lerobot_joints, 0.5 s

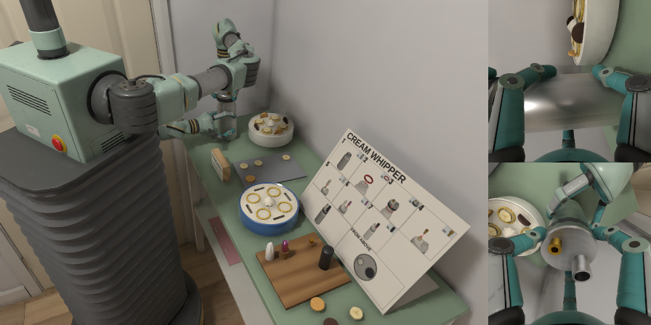R joints 85 13 -82 65 -136 116 115, 605 -75 198, 0 0 -100, 22 98 0, 72, tips 0 -44 146, 38 22 146, -37 22 146. L joints 21 3 -47 84 -32 -24 92, 598 -98 88, 87 -49 -10, -32 -40 -86, 78, tips 0 44 146, 31 -11 145, -54 -35 146. Torso joints 468. Base. Camera -393 -762 813, 67 40 -62, 52 -85 1
{"right_j1.pos": 85.4, "right_j2.pos": 13.4, "right_j3.pos": -81.7, "right_j4.pos": 64.8, "right_j5.pos": -135.7, "right_j6.pos": 115.8, "right_j7.pos": 114.8, "right_grip.pos": 51, "right_thumb_x.pos": 0.0, "right_thumb_y.pos": -44.4, "right_thumb_z.pos": 146.3, "right_index_x.pos": 38.2, "right_index_y.pos": 22.1, "right_index_z.pos": 146.3, "right_middle_x.pos": -37.4, "right_middle_y.pos": 22.5, "right_middle_z.pos": 146.3, "left_j1.pos": 21.2, "left_j2.pos": 3.2, "left_j3.pos": -47.1, "left_j4.pos": 84.3, "left_j5.pos": -31.9, "left_j6.pos": -24.2, "left_j7.pos": 91.9, "left_grip.pos": 55, "left_thumb_x.pos": 0.0, "left_thumb_y.pos": 43.7, "left_thumb_z.pos": 145.7, "left_index_x.pos": 30.7, "left_index_y.pos": -11.2, "left_index_z.pos": 144.6, "left_middle_x.pos": -54.4, "left_middle_y.pos": -35.2, "left_middle_z.pos": 146.1, "t1.pos": 468.4, "forward.pos": 0.0, "left.pos": 0.0, "turn_left.pos": 0.0}

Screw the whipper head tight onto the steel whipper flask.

{"right_j1.pos": 84.2, "right_j2.pos": 13.2, "right_j3.pos": -79.0, "right_j4.pos": 65.1, "right_j5.pos": -139.7, "right_j6.pos": 118.6, "right_j7.pos": 133.9, "right_grip.pos": 52, "right_thumb_x.pos": 0.0, "right_thumb_y.pos": -45.7, "right_thumb_z.pos": 146.3, "right_index_x.pos": 39.3, "right_index_y.pos": 23.0, "right_index_z.pos": 146.2, "right_middle_x.pos": -38.4, "right_middle_y.pos": 23.5, "right_middle_z.pos": 146.2, "left_j1.pos": 20.8, "left_j2.pos": 3.1, "left_j3.pos": -46.7, "left_j4.pos": 84.3, "left_j5.pos": -32.8, "left_j6.pos": -23.8, "left_j7.pos": 92.1, "left_grip.pos": 45, "left_thumb_x.pos": -1.0, "left_thumb_y.pos": 29.8, "left_thumb_z.pos": 142.8, "left_index_x.pos": 1.7, "left_index_y.pos": -14.0, "left_index_z.pos": 134.5, "left_middle_x.pos": -10.6, "left_middle_y.pos": -6.9, "left_middle_z.pos": 138.0, "t1.pos": 468.2, "forward.pos": 0.1, "left.pos": 0.0, "turn_left.pos": 0.0}
